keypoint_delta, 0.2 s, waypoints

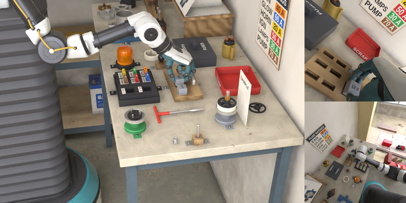R 85 845 1383, 0 100 0, 98 0 19, 22, tips 15 29 124, 24 65 125, 6 66 124, -10 41 62, -21 40 56. Base. Camera 895, 0 56 83, 100 1 0

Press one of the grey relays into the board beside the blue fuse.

R496468499515500502487500497t502521493i499487496m500489496r500500497l500500499 B500500500
